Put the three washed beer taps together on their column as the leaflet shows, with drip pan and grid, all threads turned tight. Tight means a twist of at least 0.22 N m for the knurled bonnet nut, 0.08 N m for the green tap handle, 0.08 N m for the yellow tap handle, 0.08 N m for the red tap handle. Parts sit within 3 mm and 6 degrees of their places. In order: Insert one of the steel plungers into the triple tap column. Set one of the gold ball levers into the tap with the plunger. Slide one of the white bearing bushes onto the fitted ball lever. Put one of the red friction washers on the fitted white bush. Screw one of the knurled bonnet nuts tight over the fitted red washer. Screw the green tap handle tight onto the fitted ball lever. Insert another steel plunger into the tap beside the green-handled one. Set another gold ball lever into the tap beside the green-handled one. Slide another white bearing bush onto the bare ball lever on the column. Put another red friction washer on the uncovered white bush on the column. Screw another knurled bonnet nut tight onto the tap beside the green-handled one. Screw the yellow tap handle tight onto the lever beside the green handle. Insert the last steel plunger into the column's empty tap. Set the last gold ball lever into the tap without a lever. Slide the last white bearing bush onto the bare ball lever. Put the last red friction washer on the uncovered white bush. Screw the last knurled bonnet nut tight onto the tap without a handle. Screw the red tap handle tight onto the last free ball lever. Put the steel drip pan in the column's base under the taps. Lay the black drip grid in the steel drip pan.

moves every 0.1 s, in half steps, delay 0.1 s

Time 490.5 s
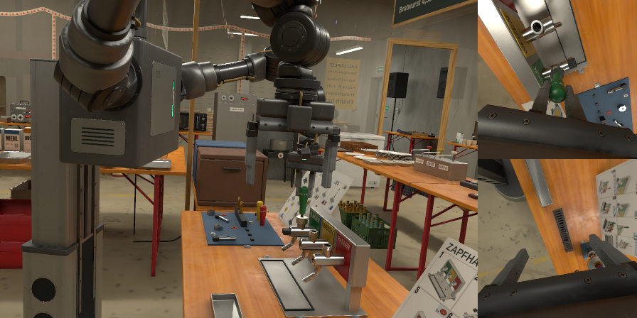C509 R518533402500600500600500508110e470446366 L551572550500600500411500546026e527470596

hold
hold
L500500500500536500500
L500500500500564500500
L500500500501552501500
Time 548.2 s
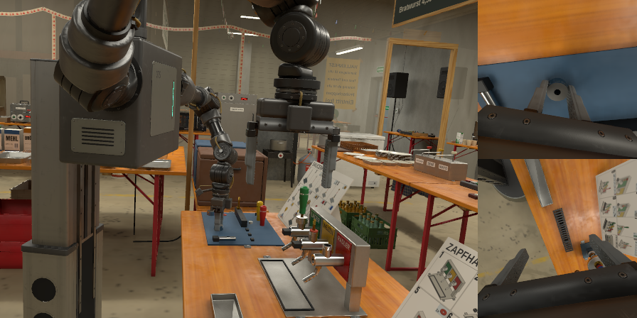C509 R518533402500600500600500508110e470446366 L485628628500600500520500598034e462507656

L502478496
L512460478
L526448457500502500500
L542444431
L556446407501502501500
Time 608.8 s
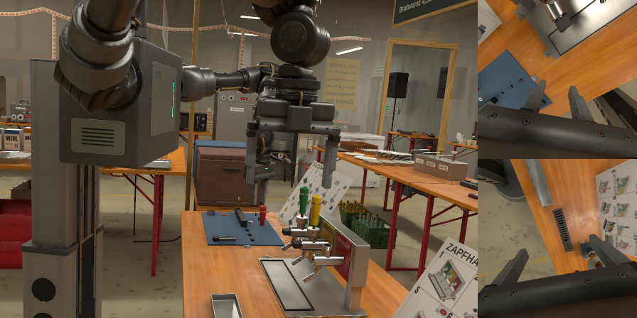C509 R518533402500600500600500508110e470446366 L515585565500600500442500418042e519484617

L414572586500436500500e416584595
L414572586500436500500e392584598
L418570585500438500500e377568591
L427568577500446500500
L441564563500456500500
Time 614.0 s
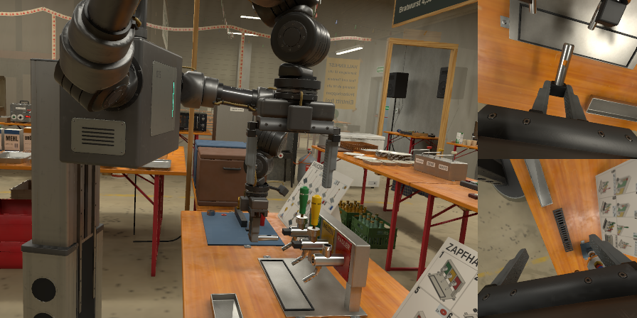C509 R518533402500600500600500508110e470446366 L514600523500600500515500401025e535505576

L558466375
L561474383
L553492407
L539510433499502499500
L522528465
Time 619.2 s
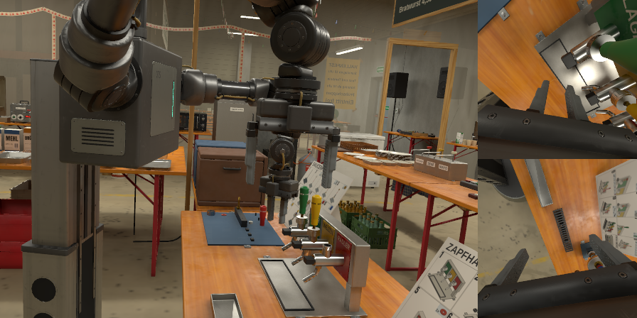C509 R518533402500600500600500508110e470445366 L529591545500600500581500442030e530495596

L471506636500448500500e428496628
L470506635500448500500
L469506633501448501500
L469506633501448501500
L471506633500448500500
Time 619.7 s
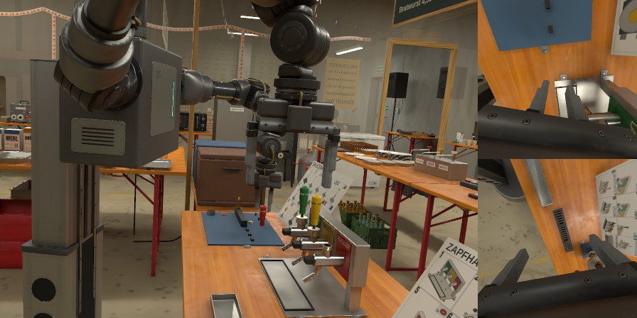C509 R518533402500600500600500508110e470445366 L522593581500600500599500485030e510496630

L471506633500448500500
L471504633500448500500
L473504635500448500500
L474506634503450500500
L476508635503448500500
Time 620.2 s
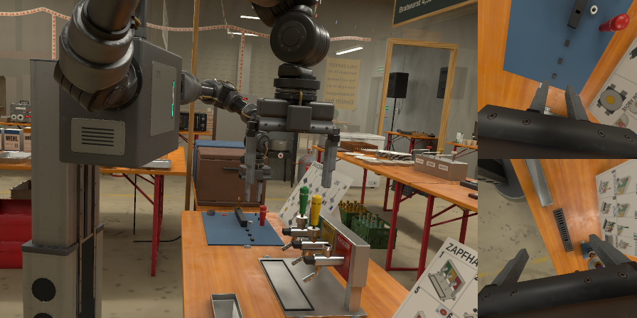C509 R518533402500600500600500508110e470445366 L515594616500600499595500532030e478497652

L478506635500448500500
L478506635500448500500
L478506635501450499500
L478506635503450500500
L477506636501448501500
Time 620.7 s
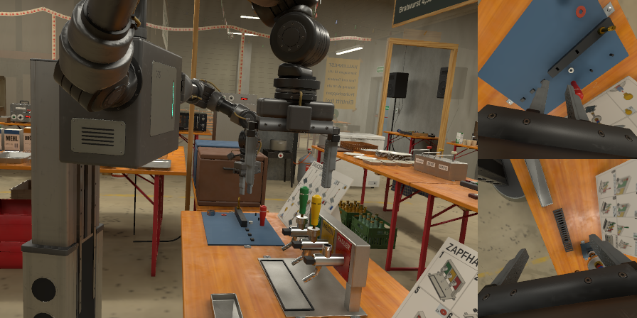C509 R518533402500600500600500508110e470445366 L509596651500600499570500571030e457498658

L481508632500448500500
L483514617501454499500
L487518594503464500500
L492520559503478500500
L498518530503490500500
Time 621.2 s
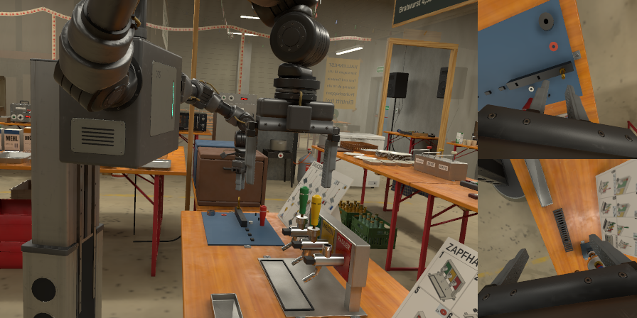C509 R518533402500600500600500508110e470445366 L504599681500600499537501593030e455499658

hold
hold
L499500499500500500500
hold
hold
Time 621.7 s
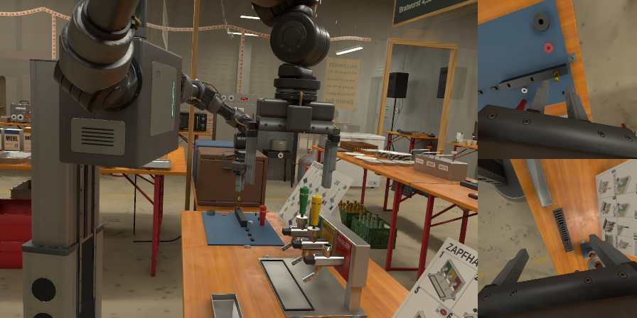C509 R518533402500600500600500508110e470445366 L503601683500600500535500594030e457499658

hold
L501500499
L503500497
L503500497
hold
hold
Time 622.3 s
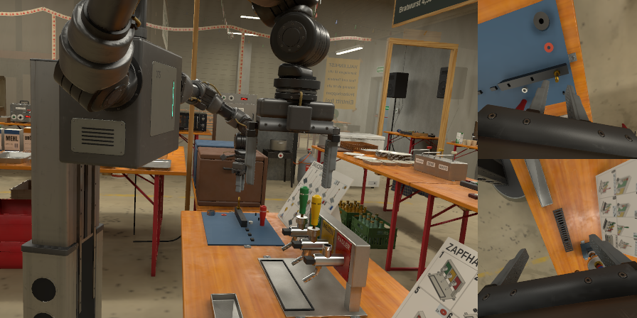C509 R518533402500600500600500508110e470445366 L504601682500600500535500594030e457500658

hold
L499510499
L499522499
L499540499
L499552499
L501552499
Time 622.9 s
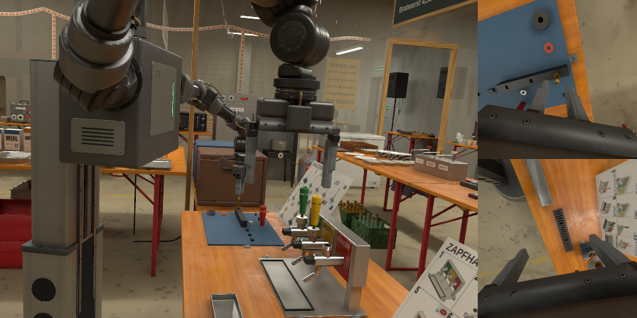C509 R518533402500600500600500508110e470445366 L504606682500600500535500594030e459501658

L500544500
L500528500
L499514499
L500504500
hold
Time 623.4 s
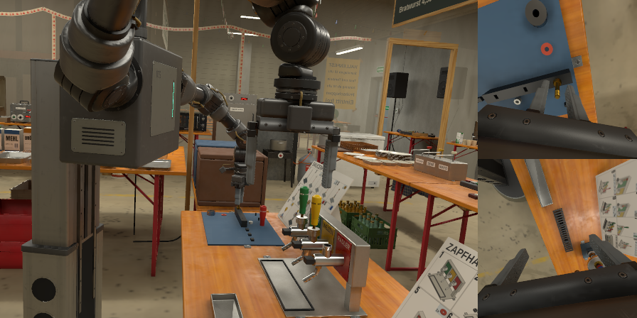C509 R518533402500600500600500508110e470445366 L504616682500600500535500594030e465504656

L500500500
L500500500500500500492
hold
L499500499500500500492
L499500499500500500492
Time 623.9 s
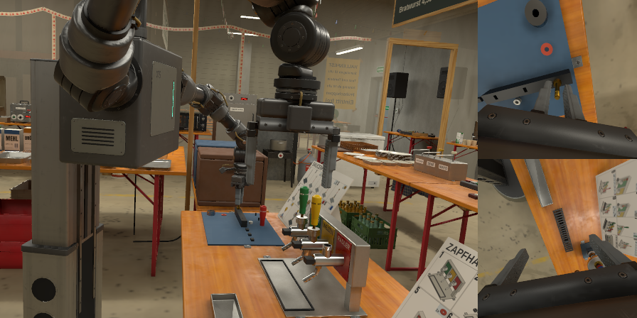C509 R518533402500600500600500508110e470445366 L504616682500600500535500594018e465504656

L500498500500500500492
L500498500500500500494
L500500500500500500496
hold
L500500500
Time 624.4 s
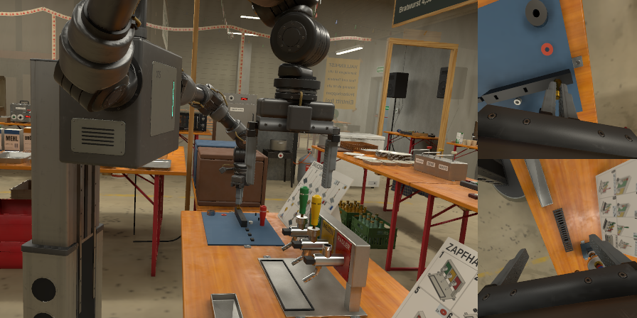C509 R518533402500600500600500508110e470445366 L504616682500600500535500594007e465504656

L500500500500500500497
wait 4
L499500501
hold
hold
hold
L500490500
L500476500
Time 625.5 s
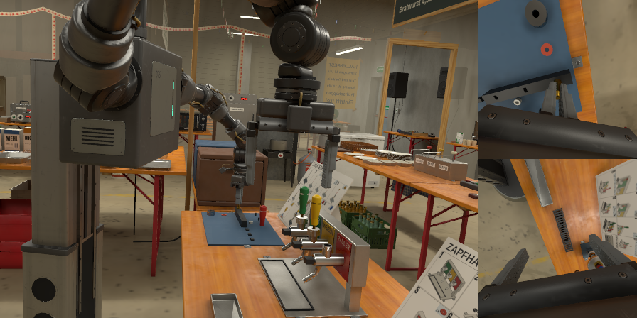C509 R518533402500600500600500508110e470445366 L504616682500600500535500594007e465504656

L499456499
L500440494
L505436476
L510444452
L517458416
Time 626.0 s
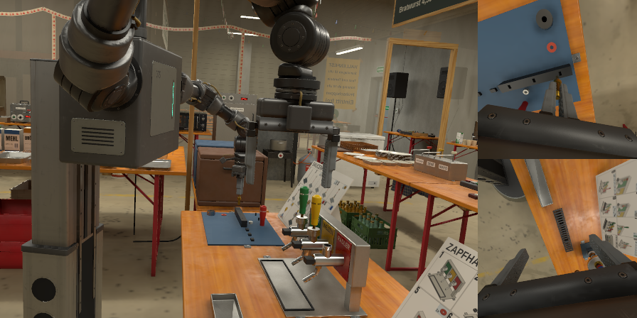C509 R518533402500600500600500508110e470445366 L504603679500600500535500594007e458500658

L524468385
L526474369
L526474361
L526476361
L526476361
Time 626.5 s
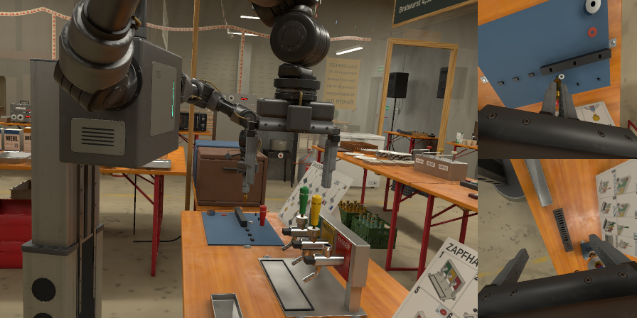C509 R518533402500600500600500508110e470445366 L510595648500600501535499594007e456498658

L526476358e568498485
Re500498500 L523474358e583494477
L522474359e594496469
L522474359e605496460
L522472356e619480446
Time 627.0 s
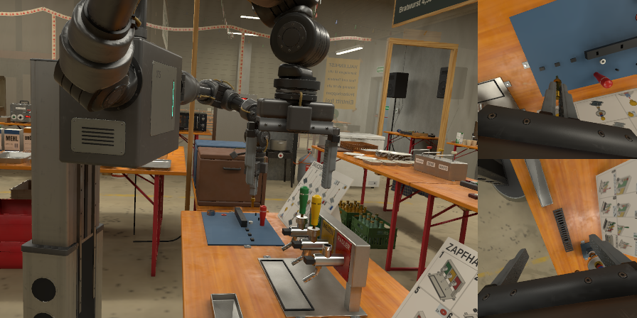C509 R518533402500600500600500508110e470445366 L516588613500600501535499594007e474498654

Re501500501 L520472358e628460427
L520472358e630454411
L519472362e622450397
L520472361e613456386
L522472362e600466376
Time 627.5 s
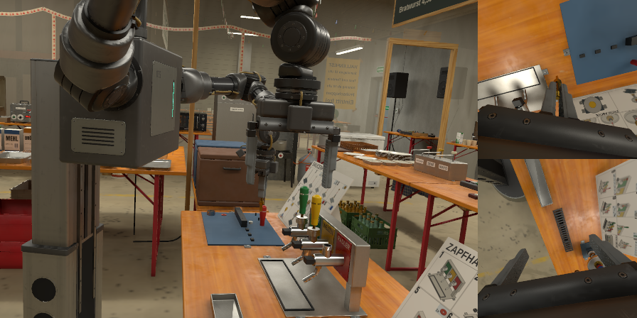C509 R518533402500600500600500508110e470445366 L521581576500600501535499594007e506489633

L525472362e586474373
L532472364e572476369
L543476367e558478372
L557480373
L569482378
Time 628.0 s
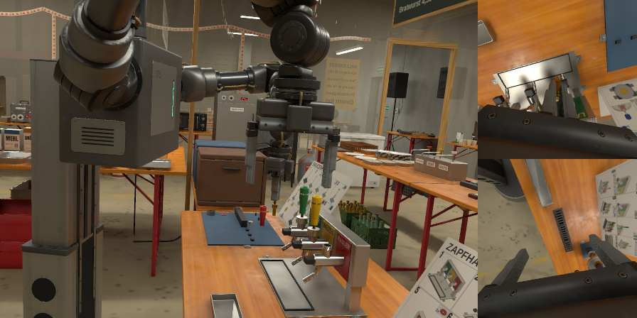C509 R518533402500600500600500508110e470445366 L530574542500600500535500594007e528481600

L575482381
L576482382
L578482384
L575484387e503492377
L570490396e496498381
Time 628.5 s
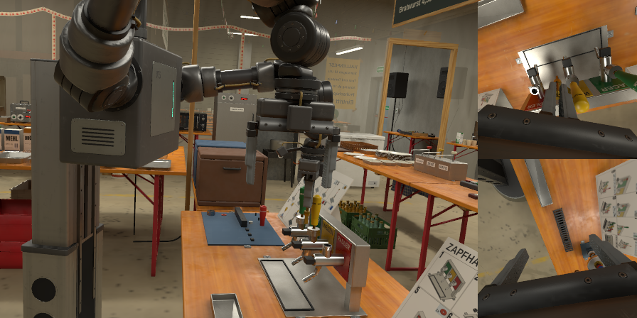C509 R518533402500600500600500508110e470445366 L549570511499600500535500594007e534480569

L555502421e492506404
L534516452500500497500
L518522478
L507520496
hold
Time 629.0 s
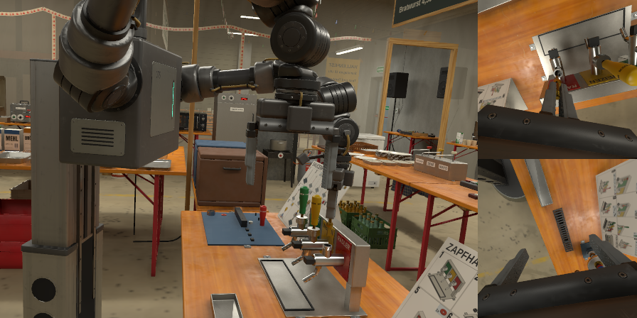C509 R518533402500600500600500508110e470445366 L559572495500600500535500594007e533482546

hold
hold
L500500500
hold
L500506503
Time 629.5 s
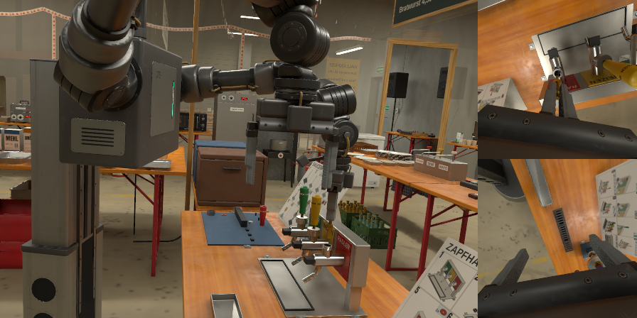C509 R518533402500600500600500508110e470445366 L559573495500600500535500594007e533483547

L499516501
L499530501
L499544501
L500550500
L500550500
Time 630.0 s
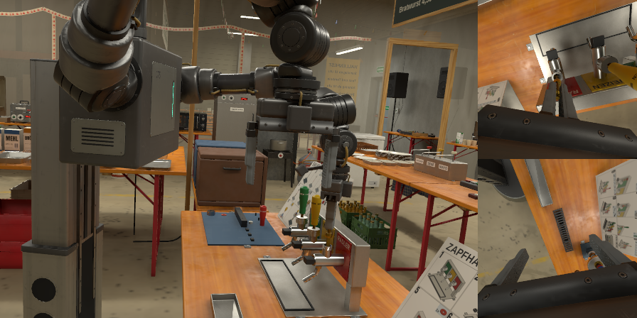C509 R518533402500600500600500508110e470445366 L559580496500600500535500594007e534487546

L500538500
L499524501
hold
L500502500
hold
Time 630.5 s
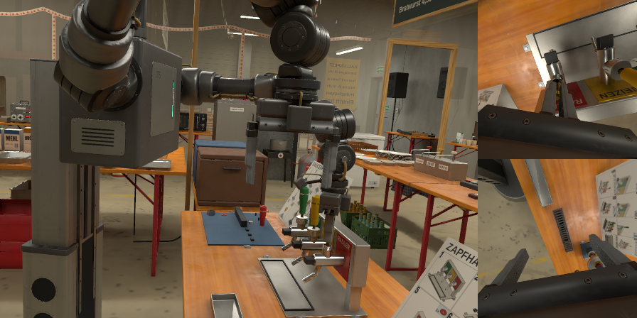C509 R518533402500600500600500508110e470445366 L559587496500600500535500594007e534493545

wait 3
L500504500
L500508500
L500510500
L500508500500500500519
L500506500
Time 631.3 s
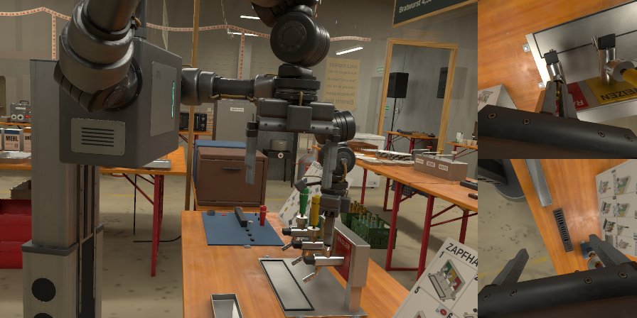C509 R518533402500600500600500508110e470445366 L559589496500600500535500594007e534494545

hold
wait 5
L499500501
hold
L499498501
hold
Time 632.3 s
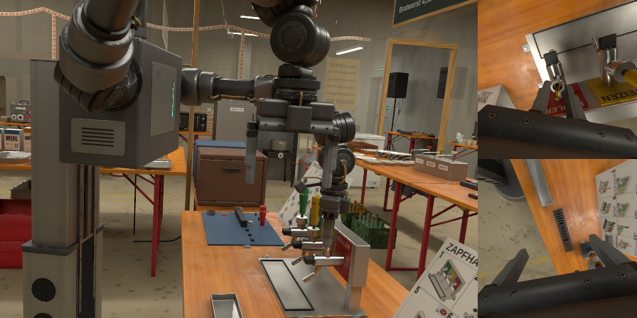C509 R518533402500600500600500508110e470445366 L559589496500600500535500594026e534495545

hold
L500490500
L499476501
L490458507e502460517
L475444515500502500505e503454530
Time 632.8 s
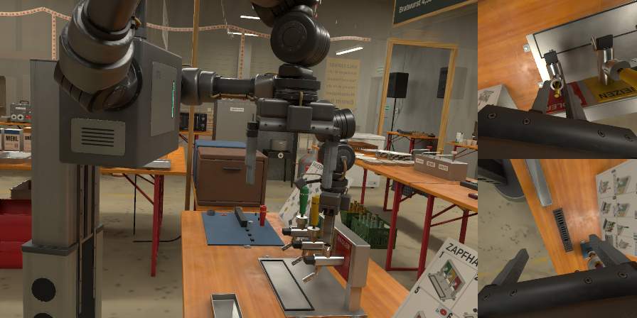C509 R518533402500600500600500508110e470445366 L559586496500600500535500594026e534493546

L452444537500506500500e505454558
L433454563500506500500e506458585
L430472592
L437486617
L445500631500498503500
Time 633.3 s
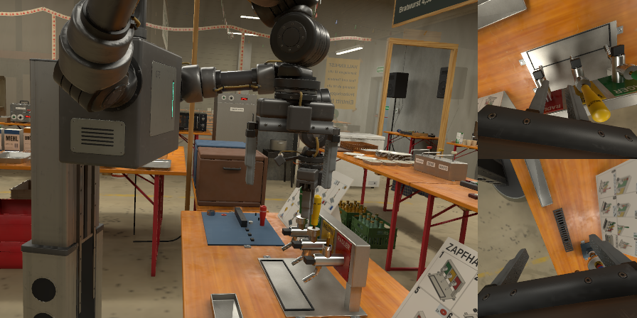C509 R518533402500600500600500508110e470445366 L545575511501600500538499593031e535482563

L449504638500496503500
L451506641500496503500e468496636
L451506641501496501500
L450506640501494501500
L450506640500494500500
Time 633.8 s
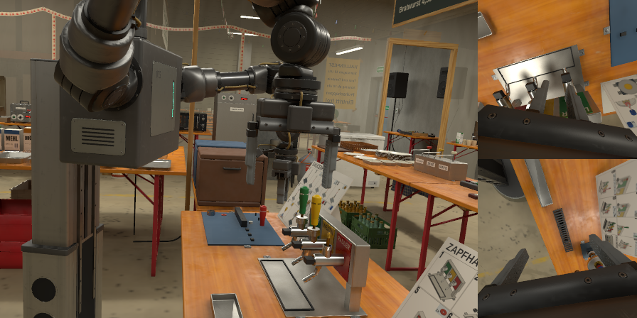C509 R518533402500600500600500508110e470445366 L532576546500600500535500594031e529482598

L457510639500492500500
L461518640501488501500e411516624
L470530635501482501500e404524614
L477542634500476500500e397534601
L484554632501470501500e398538590
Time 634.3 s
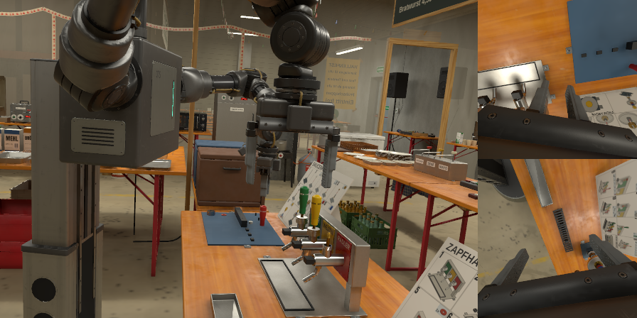C509 R518533402500600500600500508110e470445366 L522581582500600500524500597031e507486632

L488560634501466501500e401540573
L491560631501466499500e407534559
L491560631501466499500e414528545
L491560631501466499500e421528535
L490560633500464500500e433528527
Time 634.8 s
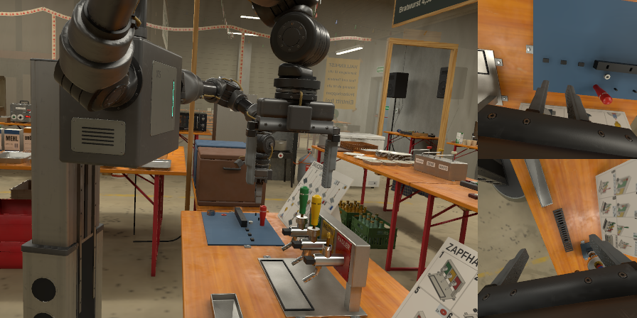C509 R518533402500600500600500508110e470445366 L520596617500600500494500600031e482495650

L490560633500464500500
L491560628501466499500
L495560614501470499500
L497556593501476499500
L499544558501486499500
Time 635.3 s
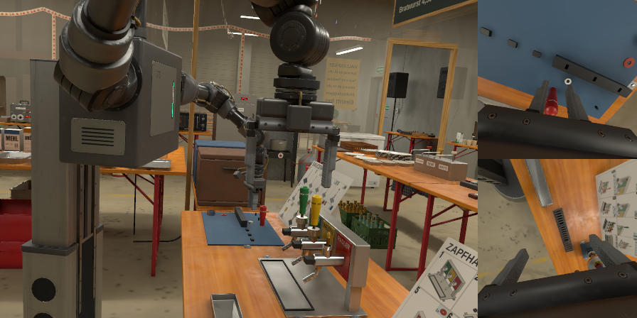C509 R518533402500600500600500508110e470445366 L517612649500600499465500594031e471501654

L499528525501492499500
L501514507
hold
hold
hold
hold
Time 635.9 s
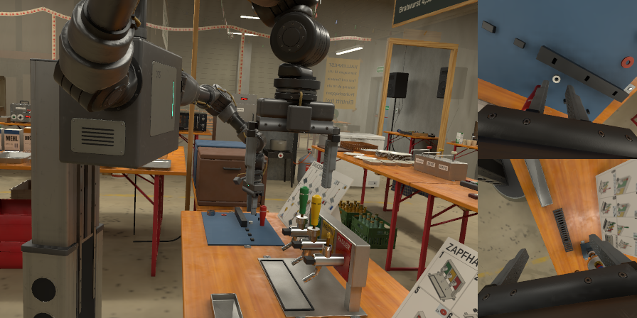C509 R518533402500600500600500508110e470445366 L517618655500600500460500592031e473504654

hold
L501500499
hold
L500500497
hold
L500500500
L500502500
L500508500
L500516500
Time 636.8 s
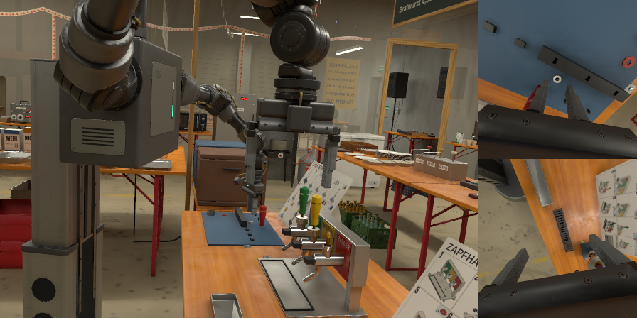C509 R518533402500600500600500508110e470445366 L517618655500600500460500592031e473504653

L501528499
L501536499
L500536500
L500528500
L500518500
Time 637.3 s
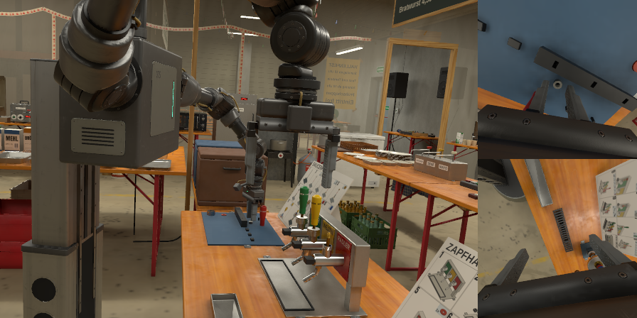C509 R518533402500600500600500508110e470445366 L517625654500600500460500592031e477508652

L500508500
hold
L500502500
L500500500500500500492
hold
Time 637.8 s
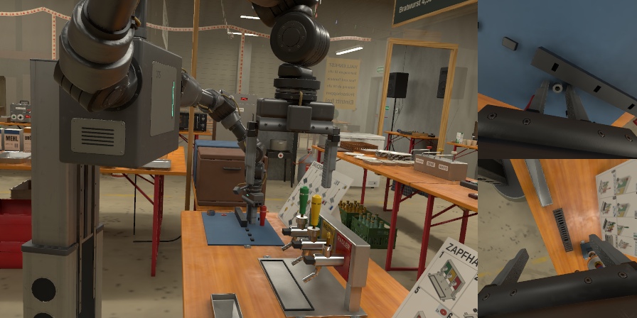C509 R518533402500600500600500508110e470445366 L517628654500600500460500592031e478509651

hold
L500500500500500500492
hold
L500500500500500500492
hold
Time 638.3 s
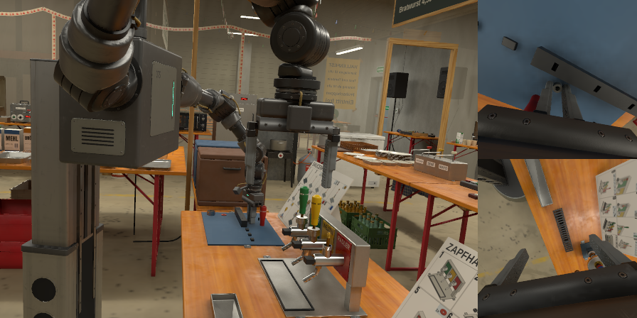C509 R518533402500600500600500508110e470445366 L517628655500600500460500592017e478509651

hold
hold
L500500500500500500494
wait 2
L500488497500502500500
L502474493500504500500
L505448476500512500500
L510428455500520500500
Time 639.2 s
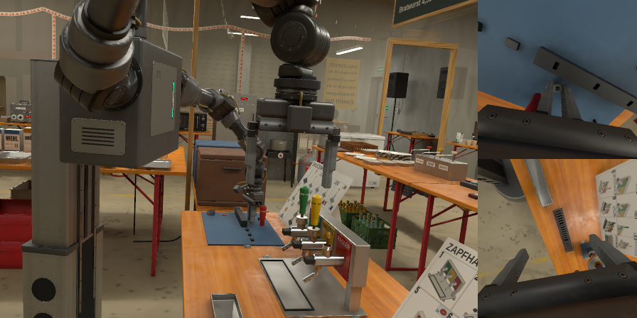C509 R518533402500600500600500508110e470445366 L517625654500600500461500592015e477508651

L515422423500530500500
L516430397499534501500
L517444375499532501500
L516456365500530503500
L516464359501528501500e570490470
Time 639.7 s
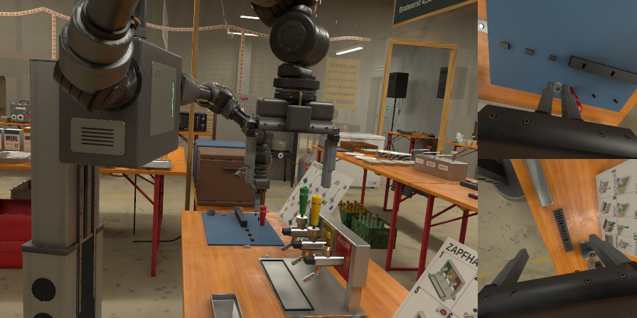C509 R518533402500600500600500508110e470445366 L521608633501600500485500599015e475502653

L515464358500526500500
L515464358499526501500
L515466358499526501500
L515466358499526501500
L513466359500526500500e604484412
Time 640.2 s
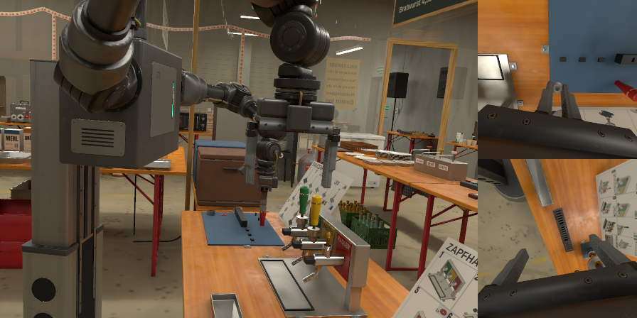C509 R518533402500600500600500508110e470445366 L525598596500600500509500600015e496500642

L515466358500526500500e603480399
L515466360500526500500e596480386
L513464356499526501500e588480380
L515464358499526501500e578458367
L520466361500524500500e566458362
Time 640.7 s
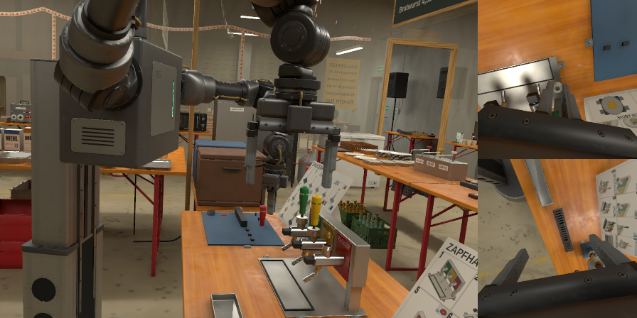C509 R518533402500600500600500508110e470445366 L528589560500600500532500595015e522496614

L529466364500520500500e551464367
L543468370e535476374
L561466375
L572470384499494499500
L582468385499490499500
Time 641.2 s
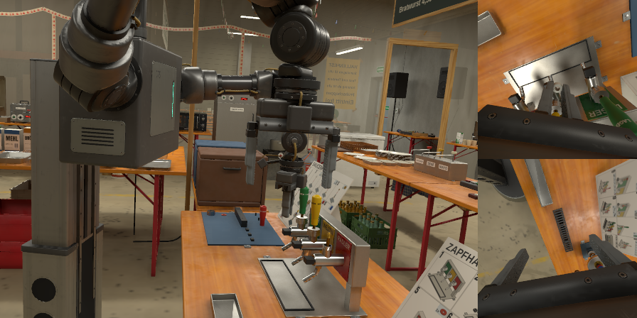C509 R518533402500600500600500508110e470445366 L538581525499600501544500590015e534487580

L582474391499488499500
L577478398499488499500
L559494423500492497500
L540510449500494497500
L519520477
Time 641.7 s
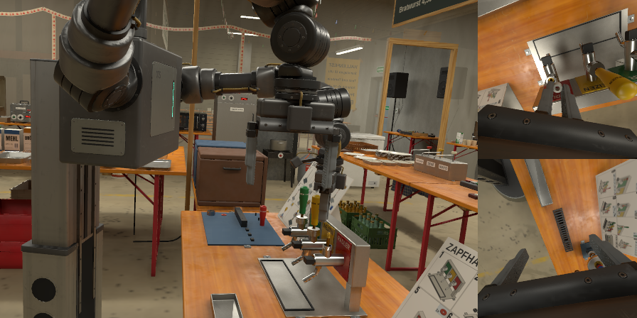C509 R518533402500600500600500508110e470445366 L557575498499600500536500593015e534486551

L507518496e498504486
L501512504e500498500
L500504503e500502500
hold
hold
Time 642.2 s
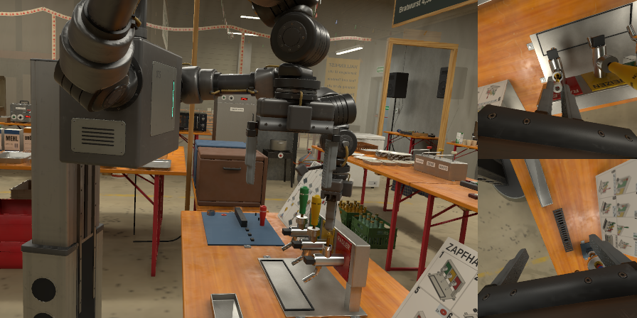C509 R518533402500600500600500508110e470445366 L559578495500600500535500594015e534488546

hold
hold
L498500504
hold
hold
